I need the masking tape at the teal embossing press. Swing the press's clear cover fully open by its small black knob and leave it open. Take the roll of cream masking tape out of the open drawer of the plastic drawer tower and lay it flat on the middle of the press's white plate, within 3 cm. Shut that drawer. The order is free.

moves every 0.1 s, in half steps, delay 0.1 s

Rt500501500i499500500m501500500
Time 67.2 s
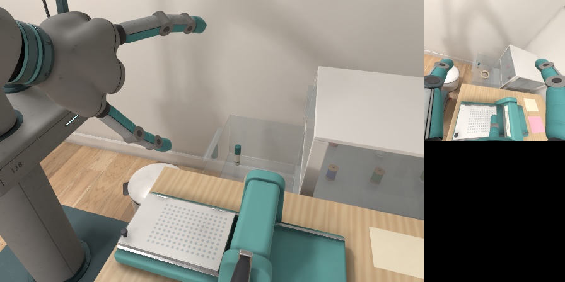C539 R477553356546550573583504445184t500394679i591553679m409553679e382467375

R496504497498498500500t500512500i490494500m510494500
R494510491494496499500
R490518486490492500500t500510499i491495499m509495499
R487524481488490500500t500507499i491495499m509495499
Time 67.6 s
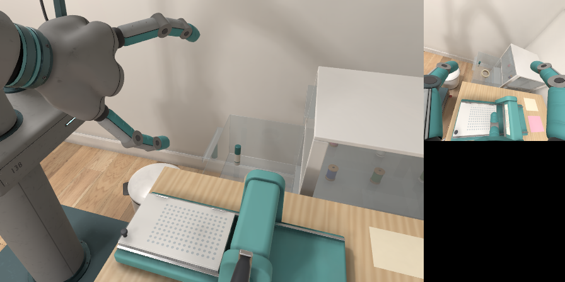C539 R476554355545552572584502446169t500406679i582547679m418547679e382468374

R484532477484486499500t500506500i490494500m510494500
R481538472480484500500t500506500i490494500m510494500
R477540469478484500500t500506500i489494500m511494500
R476542467476482499500t500507500i490494500m510494500
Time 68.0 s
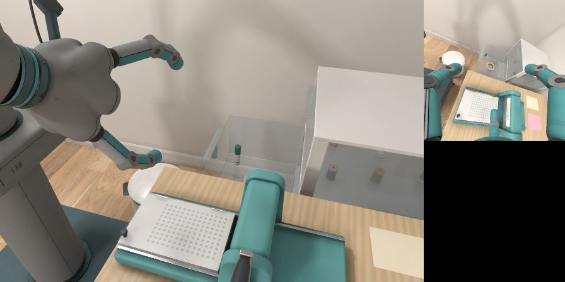C539 R472562349537561570590495456146t500414679i570541679m430541679e385469372

R476544467476482499500t500508500i490494500m510494500
R478544467476482499500t500508500i490494500m510494500
R478542467476482499500t500509500i490494500m510494500
R477544469476482499500t500509500i490494500m510494500
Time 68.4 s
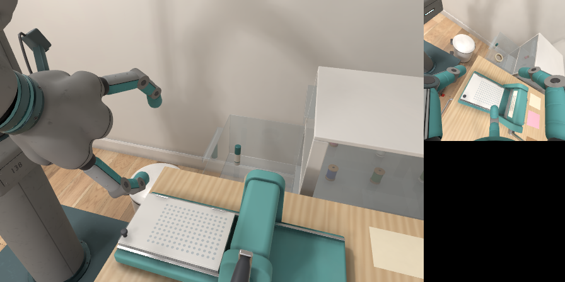C539 R466572342529572562595487471121t500423679i558533679m442533679e387470370

R475544469475482501500t500509500i490494500m510494500
R476544467475482501500t500509500i490494500m510494500
R478542467476482499500t500511500i490494500m510494500
R477544469476484499500t500512500i490494500m511494500
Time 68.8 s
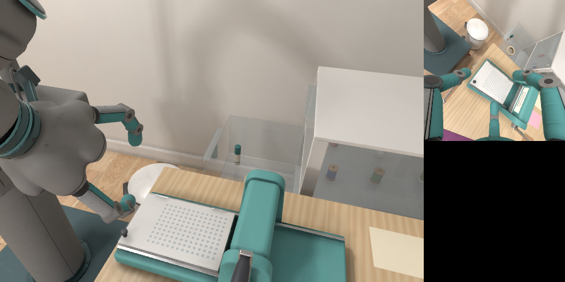C539 R461582334521583552598483487095t500435679i546527679m454527679e388471369

R479550473476484499500t500512500i489494500m511494500
R481558480478484500500t500512500i489494500m511494500
R486564487482486501500t500512500i489494500m511494500
R491566496484490499500t500512500i489494500m511494500
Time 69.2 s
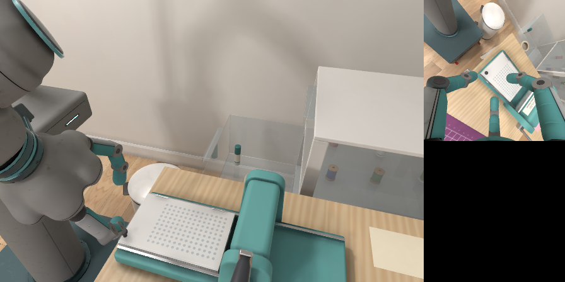C539 R456594328516590541598481502065t500450679i534519679m467519679e389471369

R497562504488492500500t500512500i489494500m511494500
R500556510492496500500t500512500i491495500m506496500
R502544513t500512500i495497500m505497500
R502532511498500500500t500512500i497498500m503498500
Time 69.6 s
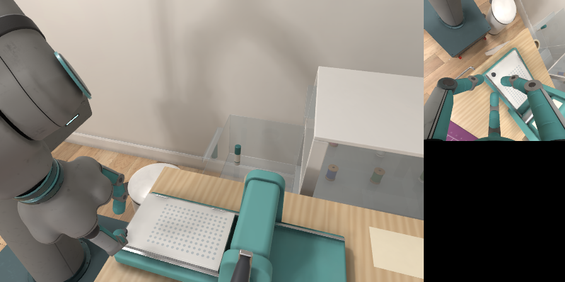C539 R456608329514593535598481509038t500466679i522513679m477513679e393474367

R503520507t500503499i495497498m505497498
R504510503t500510495i484490491m517490491
R502504502t500504499i495497498m505497498
Rt500512496i488493493m512493493
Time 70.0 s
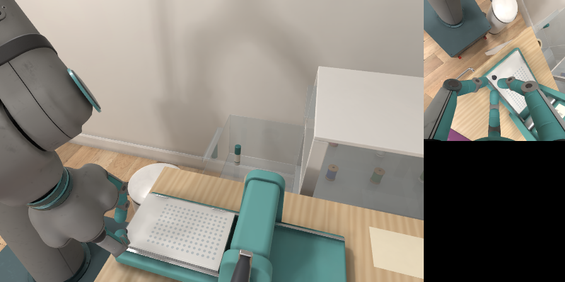C539 R456612330514593534598481509015t500476676i512507675m488507675e395475366

Rt500516493i484491489m516491489
Rt500498501i505503502m496503502
Rt500492505i512508507m488508507
R500504502i512509507
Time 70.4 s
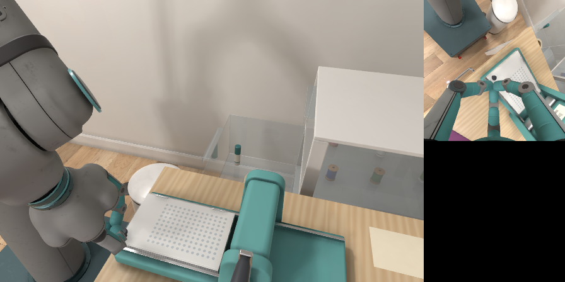C539 R456612330515593534598481509005t500484675i510504673m491505673e395475366

R501512504
R504522509
R506528511
R504528511
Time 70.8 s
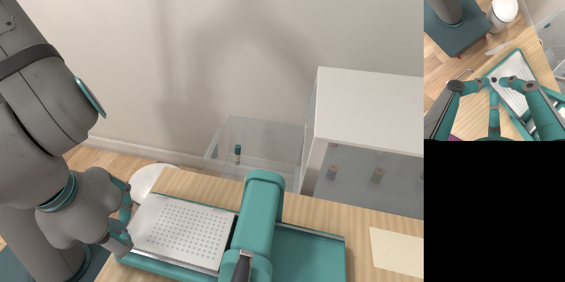C539 R457615332514593534598481509025t500477679i519511679m481511679e396476366

R504524509
R503518507
R501510504
R500506502
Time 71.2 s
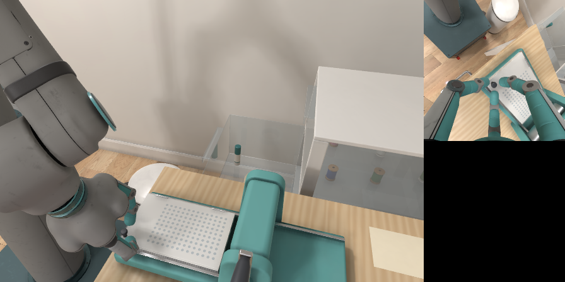C539 R458620333515593534598481509025t500477679i519511679m481511679e399477365

R500504502
hold
Rm498501501
Rt500501500i499499500m499500501
Rt500505500i496498500m502498501
Rm503498501
Rt500505500i495497500m503498501
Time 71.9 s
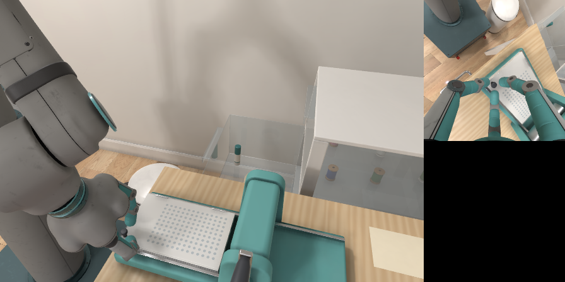C539 R458620334515593534598481509022t500479679i519511679m483510678e399478365

Rt500505500i495497500m503498500
Rt500499500i495497500m503497500
Rt500499500i495497500m503497501
Ri499500499m503497500
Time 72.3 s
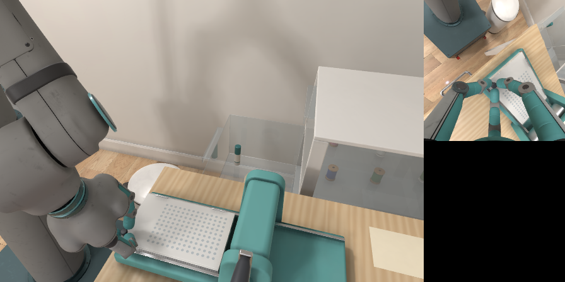C539 R458621334515593534598481509012t500483679i513508680m487508678e399478364

Rt500501500i497498499m500499500
Rt500507497i490494494m507496495
Rt500513493i483490489m513492490
Rt500515491i479488485m518490487
Rt500514492
R500496500496500501500t500513493i480488486m516490489
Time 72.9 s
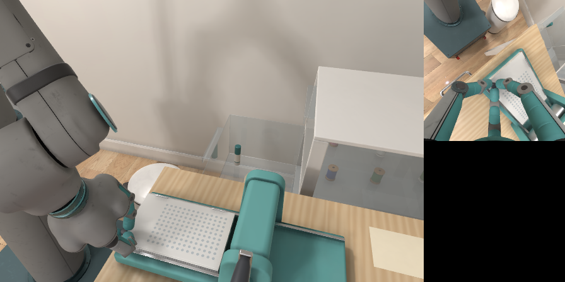C539 R458621334515593534598481509007t500484678i511507679m490506677e399478364

R500488502489500504500t500508496i486491491m511493493
R501480506483500505500t500510495i484490489m512492491
R502474509478500506500t500511494i482488488m515491490
R504470513472500509500t500513493i481487486m517490488
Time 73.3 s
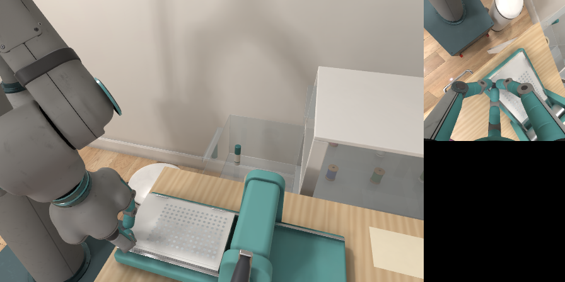C539 R458619334513595527598484510008t500484678i511507679m490506678e397475369

R503466515468500510500t500511495i483489489m514491491
R504464519465500512500t500512493i482488487m515490489
R506466522465500512500t500513493i480487486m516490488
R506468523465500512500
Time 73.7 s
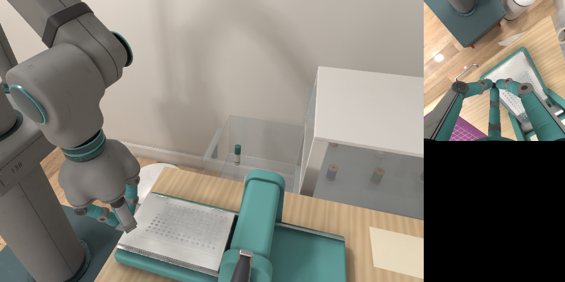C539 R458612337506600505599494513007t500485678i511507679m490506678e389471379

R507470526465500512500t500511494i482488487m514491490
R507472528465500512500t500512493i480487486m516490489
R508474530466500510500
R508476530466500510500t500508496i486490490m511493493
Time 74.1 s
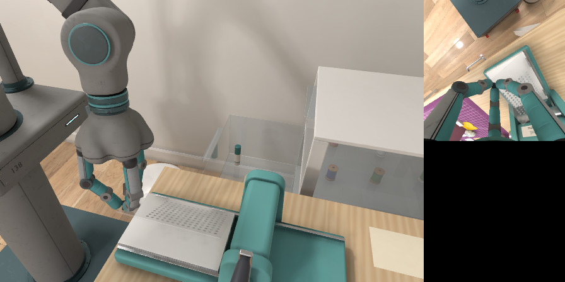C539 R460605341497598478599506513007t500485678i511507679m490506677e383469386

R508478532463500511500t500510495i484489489m513492492
R510482534463500511500t500508496i486490490m511493493
R510484534466500510500t500510495i484489489m513492492
R510486534468500510500t500511494i482488487m515491490
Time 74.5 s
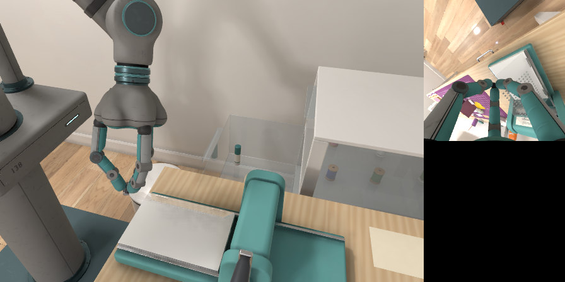C539 R462601348490587452598517510007t500484678i511507679m490506678e386470389

R511490537465500512500t500509496i486490491m511493493
R511492537465500512500t500509495i485490489m511493492
R511494537465500512500i486491490m510493493
R511498537465500512500
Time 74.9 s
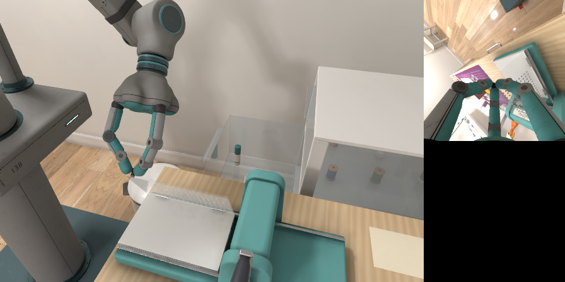C539 R464597355484571431596526505007t500484678i511507679m490506678e396474395

R511500539465500512500t500510494i483489489m512493492
R511504539466500510500t500509495i486491490m510494493
R509506536466500510500
R511508539465500512500t500510495i484489489m512492492
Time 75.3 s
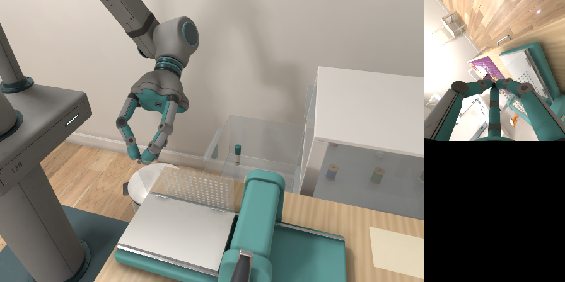C539 R466597363479549415594534496007t500484678i511507679m490506678e410483406

R511512541465500512500t500512494i482488488m514491490
R511516539468500510500t500513493i480487486m516490489
R511518537472500509500
R510518532478500508500
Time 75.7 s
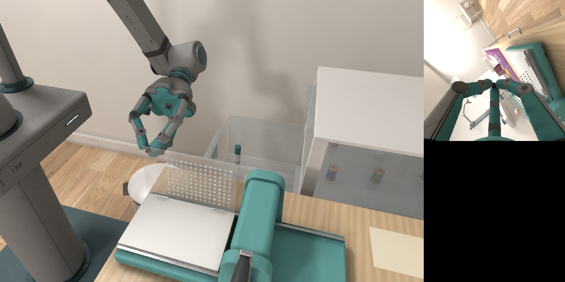C539 R469598371476523406591539487007t500485678i511507679m490506677e422496417

R507516526483500505500
R503512517489500502500
R500508508496500501500
R500504502
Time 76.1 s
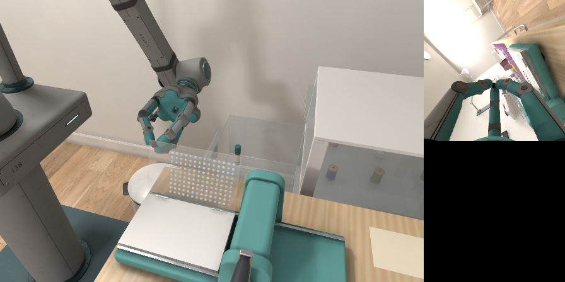C539 R471601377476509403589541481007t500485678i510507679m490506677e428507424

hold
R498500498500500500500
hold
Ri483488488m515490490
